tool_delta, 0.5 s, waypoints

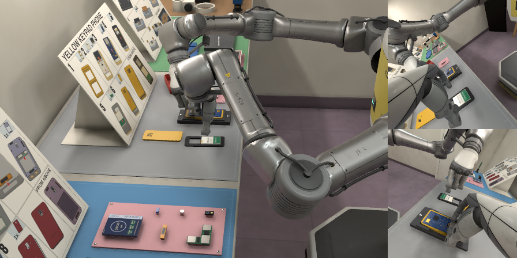R -17 711 1236, 29 95 -5, -14 -1 -99, 8, tips 17 34 123, 18 67 124, 7 49 68, -11 47 60. L 15 686 1101, 2 100 0, -13 0 -99, 28, tips 15 -20 122, 17 -82 124, 7 -47 80, -11 -44 71. Base. Camera 740, -2 53 85, 100 4 0

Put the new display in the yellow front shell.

R501500505500500500492t499515494i503486493m500500500r500500500 L500500500t500500500i500500500m500500499r500500499 B500500500
